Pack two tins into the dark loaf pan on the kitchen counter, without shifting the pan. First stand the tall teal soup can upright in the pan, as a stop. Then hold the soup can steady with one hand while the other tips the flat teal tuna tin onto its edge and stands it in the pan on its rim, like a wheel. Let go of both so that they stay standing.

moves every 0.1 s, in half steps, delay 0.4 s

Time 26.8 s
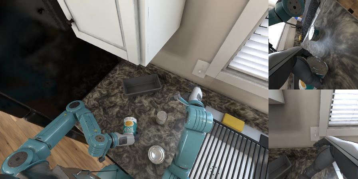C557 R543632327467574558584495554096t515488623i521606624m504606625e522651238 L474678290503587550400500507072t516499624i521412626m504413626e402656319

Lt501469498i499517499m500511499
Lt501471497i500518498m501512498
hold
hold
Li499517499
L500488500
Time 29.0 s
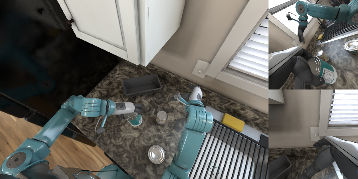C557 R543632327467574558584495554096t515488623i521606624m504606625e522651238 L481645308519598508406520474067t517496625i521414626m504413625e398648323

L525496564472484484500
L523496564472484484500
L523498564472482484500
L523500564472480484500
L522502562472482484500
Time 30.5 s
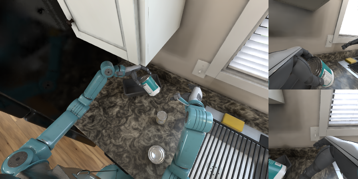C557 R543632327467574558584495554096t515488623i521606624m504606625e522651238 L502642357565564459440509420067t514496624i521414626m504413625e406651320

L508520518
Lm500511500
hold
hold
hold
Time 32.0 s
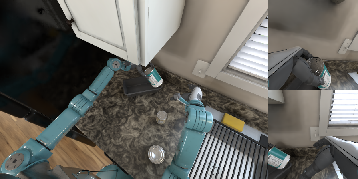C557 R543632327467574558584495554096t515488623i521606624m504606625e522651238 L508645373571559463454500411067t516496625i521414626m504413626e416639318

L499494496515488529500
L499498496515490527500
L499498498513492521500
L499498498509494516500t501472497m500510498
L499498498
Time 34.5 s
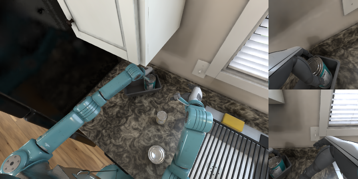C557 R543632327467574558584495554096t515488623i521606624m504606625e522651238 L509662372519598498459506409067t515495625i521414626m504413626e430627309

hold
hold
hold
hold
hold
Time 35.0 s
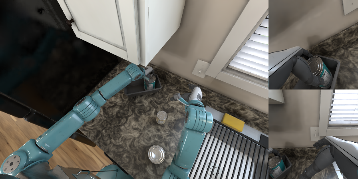C557 R543632327467574558584495554096t515488623i521606624m504606625e522651238 L509662372519598497460505409067t515495625i521414626m504413626e431627309

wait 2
Ri500498501 L498500501t501486500i500509500m500506500
Rt500507502i500495501m500497500 Lt499500500i500501500m500501500
Rt500502501i500498501m500498500 Lt500501500i500499500m500499500
Rt500504501i500496501m500498500 Lt500501500i500498500m500498500
Rt500501500i500500501m500497500 Lt500501500i500498500m500498500
Rt500501500 Lt500502500i500498500m500497500
Lt500507500i500491500m500491500
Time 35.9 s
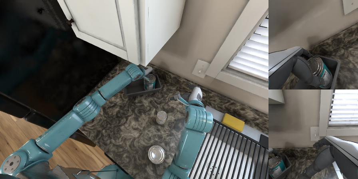C557 R543632327467574558584495554096t515491624i521602625m504605625e522651238 L509662372519598498460506409070t515497624i521413626m504412626e430627309

Lt500509500i500490501m500488500
hold
Li500496499
hold
hold
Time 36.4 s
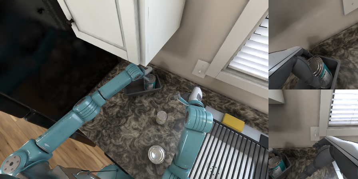C557 R543632327467574558584495554094t515492624i521600626m504602625e522651238 L509662372519598498460506409083t515503625i521405626m504405626e430627309

L492490501
R501498497e509498495 L474474504
R503498497e514496491 L461460496501502502500
R505498496e513494489 L458454474504508501500
R505496496e512494490 L465460450509514501500
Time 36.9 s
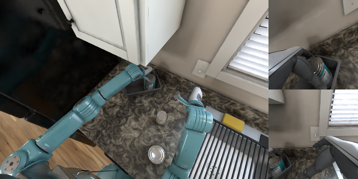C557 R543632327467574558584495554094t515492624i521600626m504602625e522651238 L508662372519598497460506409094t515508624i522399625m504398626e430627309

R505496496e514494491 L478478431516520503500
R505498496e514494491 L494494422523526505500
R509498495e513494489 L503500424525530505500
R508496493e513492489 L502500428525532505500
R506496494e513494489 L503502430523532507500
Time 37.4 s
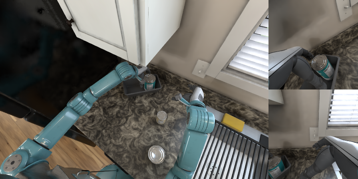C557 R544631326467574558584494554094t515492624i521600626m504602625e524650236 L499652365518598502453510412094t515508624i522399625m504398626e417634318

R509496495e512494490 L503500432523530507500
R509496495e508494493 L503502432525530505500
R508494493 L500500433525530505500
R508496493 L500500433523530505500
R510496493 L502502434523530505500
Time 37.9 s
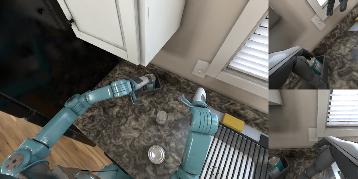C557 R546631325467574558584495554094t515492624i521600626m504602625e528649233 L500652346516597520431525432094t515508624i522399625m504398626e408642321

R510496493 L502502434525530505500
R508494493 L501500432525530505500
R508494493 L501500432525530505500
R509496495 L500502433525530505500
R509496495 L500502435525530505500
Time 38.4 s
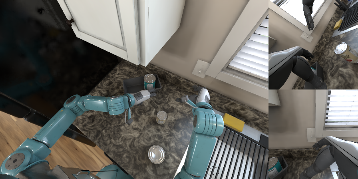C557 R548630323467574558584495554094t515492624i521600626m504602625e530648232 L500652329520591536415534461094t515508624i522399625m504398626e405645322

R506496494 L500502435523530505500e503490501
R508496493 L500502435525530505500
R508496493 L500504433525530505500
R507496496 L500506433525530505500
R505496496 L500508435525530505500
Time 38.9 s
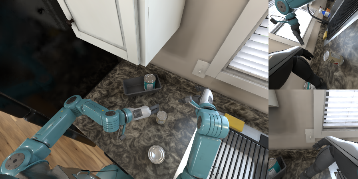C557 R550628322467574558584495554094t515492624i521600626m504602625e531647231 L500652312528582550407536494094t515508624i522399625m504398626e405645322

R505498496 L501508437525530507500
R507498496 L501510437523530507500
R507498496 L498514435523530505500
R505496496 L499516437525530505500
R503498497 L499518437525530505500e518488496
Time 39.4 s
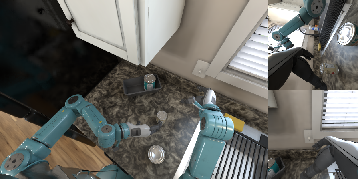C557 R552627320467574558584494554094t515492624i521600626m504602625e532646230 L501653295540570559408529527094t515508624i522399625m504398626e407643321

R505498496 L499524439525530505500
R505498496 L499530439525530505500
R503498497 L499534439523528505500
R503498497 L499540437518524505500
R503498497 L500542441513518502500
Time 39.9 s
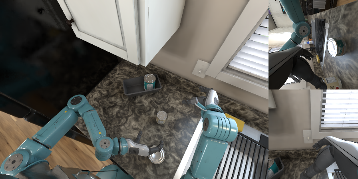C557 R554627319467574558584495554094t515492624i521600626m504602625e532646230 L501657278553559561419515557094t515508624i522399625m504398626e412641320

R503498497 L499536452507510502500
L500524466503504501500
R502498499 L501512483
hold
hold
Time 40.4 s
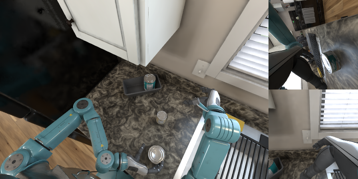C557 R555626319467574558584495554094t515492624i521600626m504602625e533645229 L502666262564550558433501574094t515508624i522399625m504398626e419643315

hold
L506514506t500504498i500495499m501496499
L514528512
L518540517t500504499
L521544519e492516501
L520540517
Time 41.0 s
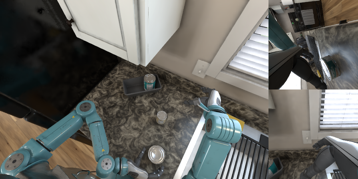C557 R555626318467574558584495554094t515492624i521600626m504602625e533645229 L502669259564550557433500575094t515508624i522399625m504398626e422646313

L517534513
L512526511
L509520508
hold
hold
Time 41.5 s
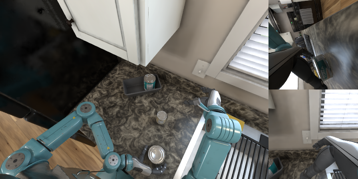C557 R555626318467574558584495554094t515492624i521600626m504602625e533645229 L507678263564551558433500574096t515513623i522394624m505394625e420650313

L500500500
hold
Lt500497501i500503501m500504500
Lt500492501i500508501m500509500
Lt500489501i500513501m500513500
Lt499489500i500513500m500512500
Lt499496500i500502500m500502500
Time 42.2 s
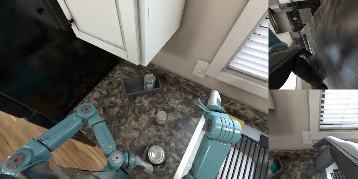C557 R555626318467574558584495554094t515492624i521600626m504602625e533645229 L509683264564550557433500575096t515512623i522394624m505394625e419652313

Lt500489501i499505501m500502500
Lt501477502i499512502m500505501
Lt501473500i499517501m500508500
R497502503 L500496500t501474500i499518501m500509500
R484510516 L496480506500498500500t501473499i499520500m500512499
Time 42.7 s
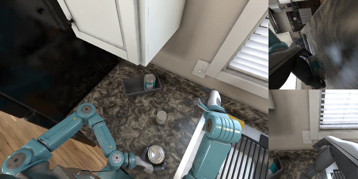C557 R555626318467574558584495554094t515492624i521600626m504602625e533645229 L509683264564551557433500575081t515502624i522406625m505406625e419652313

R468518531503502501500 L488462516500496500500
R453528549506504504500e481516514 L474460536500488500500
R442534563509504508500e481516512 L463470554500476500500
R435538567511506509500e484514509 L457482562500468500500
R432540570511508509500e488510508 L457486562502466499500
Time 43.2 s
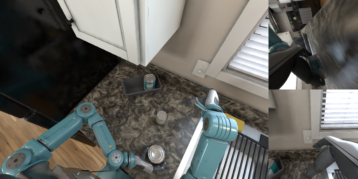C557 R553627321467574559584495554094t515492624i521600626m504602625e532646230 L508680265564551558433500574077t516498625i521406626m504407625e419651313

R434542569513508508500e487504512 L459490561502464499500
R434542569514506510500e473510521 L459492561500462500500
R431542568514506510500 L460492559500462500500
R432544570512508511500 L459494561500464500500
R434544569511508509500 L459494561500464500500e483498507
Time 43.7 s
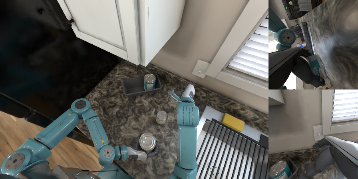C557 R536636338466566566587496549094t515492624i521600626m504602625e528649233 L497674280548550572417500556076t516498625i521407626m504407625e412648318

R434544569511508509500e446504534 L459494561500464500500t499473498i500519500e484496509
R441550565511506507500e459488530 L461492561500464500500e485496507
R450556560508504506500e465476528 L463492560500464500500e483498507
R467556548505502503500e470474524 L465494555502470499500e481498506
R480554536e471476522 L466496551502476499500e476498510
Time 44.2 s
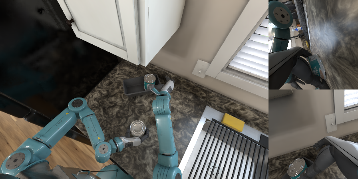C557 R519648357464555575590499543094t515492624i521600626m504602625e516652242 L485672297522551583403500525076t516498625i521407626m504407625e407649320

R490544526e474480519 L472496543500484500500
R493532519e478482516 L477496533500492500500t501474499i499517500m500509499
R499518509 L487496519
R501504502
Lt500475500i500516501
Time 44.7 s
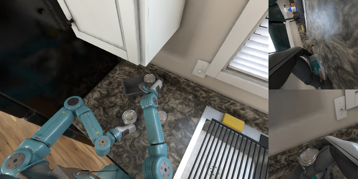C557 R508662370465550579591500541094t515492624i521600626m504602625e506647249 L474671312499550586400501498076t515499624i521407626m504407625e402649322

hold
Rt500504500m500497500 Lt500476500m500508500
Rt500510500i500496499m500492500 Lt501475500m500509500
Rt500513500i500492499m500488500 Lt501472499i499518500
Rt500511500i500491499m500488500
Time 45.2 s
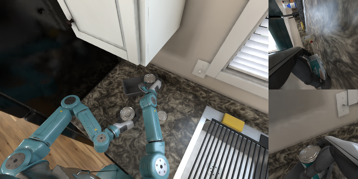C557 R508665372465550579591500541094t515492624i521600626m504602625e503645251 L472670316497550586400501496077t515499625i522407626m504407625e398648323

Rt500506500i500491500m500495500
Rt500501500i500495500m500501500
Rt500506500i500498500m500498500
Rt501517500i500493501m500494500
Rt501526498i500486500m500491499
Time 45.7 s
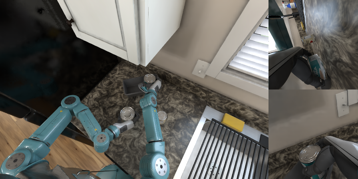C557 R508665372465550579591500541071t515504624i521590625m504590625e503645251 L472670316497550586400501496077t515499625i522407626m505407625e398648323

Rt501526498i500485500m500491499
hold
Rt501523498i499487500
Rt501522498i499488500
Rt501521498m500492499
Ri500489500
Rt501520499 L499498503500498500500
Rm500493500 L495490516499492503500
Rt501519499i499490500 L488480533497484505500
L480468550496476508500
L477462558495470510500
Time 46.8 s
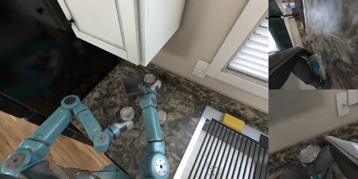C557 R508665372465550579591500541068t515506624i521589626m504590625e503645251 L472670316497550586400501496077t515499625i522407626m505407625e398648323

L473456561495466510500
L471454562492466509500t502472499m500510499
L473456561491466505500
L476460562489466504500e496468508
L488472573487470500500
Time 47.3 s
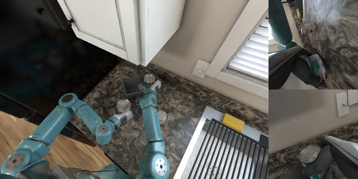C557 R508665372465550579591500541068t515506624i521589626m504590625e503645251 L467663327477552582403494477077t515499625i522407626m505407625e397644325

L498484580485474492500
R500500500 L509492567482482483500
L517496545479488475500
L520498531478490471500
L522498529478492469500
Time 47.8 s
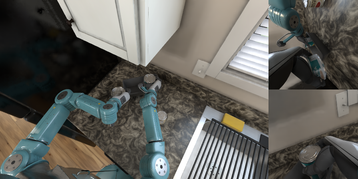C557 R508665372465550579591500541068t515506624i521589626m504590625e503645251 L460654344453559566414487450077t516499625i521407626m505408625e397637326

L524496528480494469500
L524496528480494469500
L526496529478496469500
L526494529478500469500
L527492527480504469500
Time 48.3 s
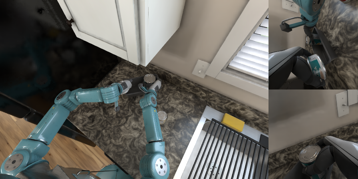C557 R508665372465550579591500541068t515506624i521589626m504590625e503645251 L465654355464581547418496443077t516499625i521407626m505408625e396638326

L529492526480506471500
L529494524480508471500
L528494521478510471500
L522494516476510472500e494504500
Rt500519499i500490500 L521496514477512474500
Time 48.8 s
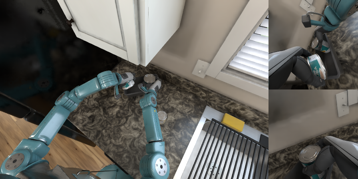C557 R508665372465550579591500541068t515506624i521589626m504590625e503645251 L473653362488595528419507442077t516499625i521407626m505408625e395641326

L516496512477514474500
L514496510475514474500
L511496509474514477500t500471499
L509500508472512479500
L502502508471510480500
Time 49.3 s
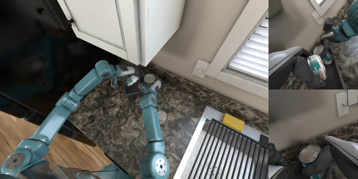C557 R508665372465550579591500541068t515506624i521589626m504590625e503645251 L481652366515599507417516447077t516499625i521407626m504408625e394642326

L501502510471510480500
L501506510474508483500
L501512510477506488500
L499522509483502493500
L499528504491502497500
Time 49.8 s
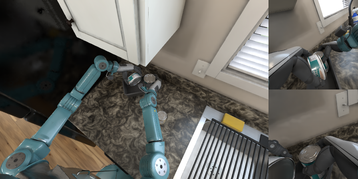C557 R508665372465550579591500541068t515506624i521589626m504590625e503645251 L483652367534592480415521452076t515499625i521407626m504407625e396644325

L498520501
L500506500500500500500
hold
hold
L500520500
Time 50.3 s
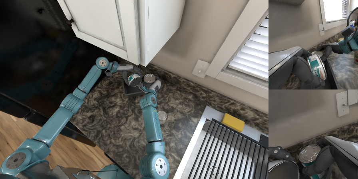C557 R508665372465550579591500541068t515506624i521589626m504590625e503645251 L483657368540584464415520452076t515499625i521407626m504407625e399644324

L498542501502500499500
L498554501504500501500
L499550503
L501546502
L500542500
L500534500t503471499
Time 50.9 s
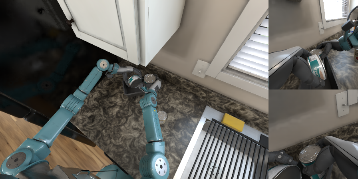C557 R508665372465550579591500541068t515506624i521589626m504590625e503645251 L483661368540584465415521452076t515499625i521407626m504407625e399647323

L499528498
L500520500
L500512500
L500506500
hold
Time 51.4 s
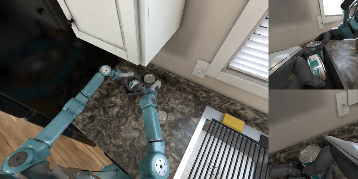C557 R508665372465550579591500541068t515506624i521589626m504590625e503645251 L483674369540585466415521452076t515499625i521407626m504407625e398653322

hold
L500500500
hold
hold
hold
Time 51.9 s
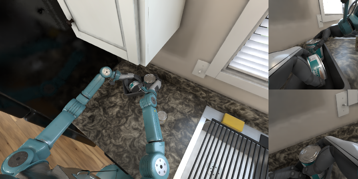C557 R508665372465550579591500541068t515506624i521589626m504590625e503645251 L483676369540585466415521452076t516499625i521407626m504407625e398654321

Lt500472498
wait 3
Lt500480501i499513501m500507500
Lt500494501i500504501m500502500
Lt500501500i500499500m500499500
Lt500501500i500499500m500499500
Lt500501500i500498500m500498500
Lt500502500i500498500m500498500
Lt500505500i500495500m500495500
Li500497500
Lt499502500
hold
hold
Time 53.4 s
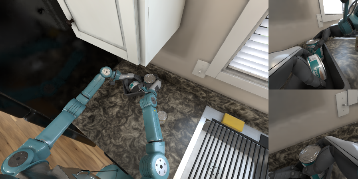C557 R508665372465550579591500541068t515506624i521589626m504590625e503645251 L483676369540585466415521452086t516504624i521402626m504403625e398654321

hold
Rt500514500i499493500m501495500 L497494503
Rt500504500i500498500m500499500 L493486504
Rt500499500i500501500m500501500 L490476507
Rt500499500i500501500m500501500 L490470509
Rt500498500i500502500m500502500 L488462510
Rt500498500i500502500m500502500 L487456511
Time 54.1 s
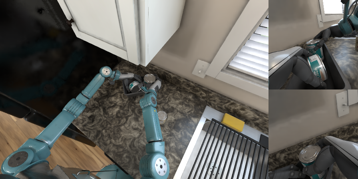C557 R508665372465550579591500541069t515506625i521589626m504590626e503645251 L483675369540585466415521452090t515506624i521401626m504401625e398653321

Rt500492500i500506500m500506500 L488450510
Rt500492500i500507500m500506500 L490448507
Ri500505500m500504500 L493446504
R501496497 L497446503
R509482482e535502485 L499446503
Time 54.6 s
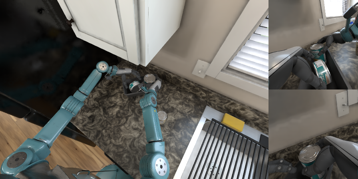C557 R508665372465550579591500541075t515503625i521592626m504593626e503645251 L480666372540585466415521452090t515506624i521401626m504401625e398649323

R516464464e568494470 L500448500
R518444444e587486456 L499452498
R512432431e585486450 L500456500
R502426422e576488448 L500460500
R493428418 L500464500
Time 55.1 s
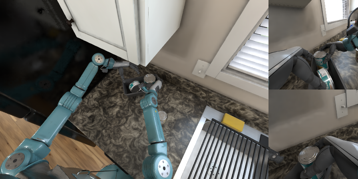C557 R509662369465550579591500541088t515495624i521599626m504598626e506645250 L478652373540585466415521452090t515506624i521401626m504401625e398641325

R488434424 L500468500
R489444432 L500474500
R492456448 L500480500
R494468462 L500484500
R496482480
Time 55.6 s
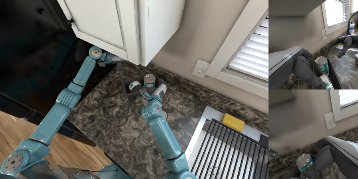C557 R510645350465550579591500540088t515495624i521599626m504598626e526642237 L478641373540585466415521452090t515506624i521401626m504401625e400633326

hold
hold
hold
hold
hold
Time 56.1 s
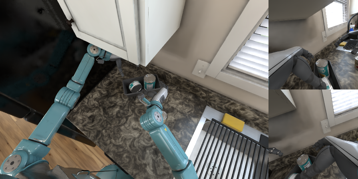C557 R509636339465550579591500541088t515495624i521599626m504598626e533641231 L478636373540585466415521452090t515506624i521401626m504401625e401630326

L500500500
hold
hold
hold
hold
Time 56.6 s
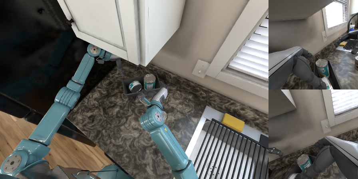C557 R509636340465550579591500541088t515495624i521599626m504598626e533641231 L478637373540585466415521452090t515506624i521401626m504401625e401630326

hold
hold
hold
hold
hold
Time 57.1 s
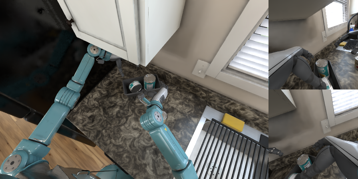C557 R509636340465550579591500541088t515495624i521599626m504598626e533641231 L478637373540585466415521452090t515506624i521401626m504401625e401630326

done
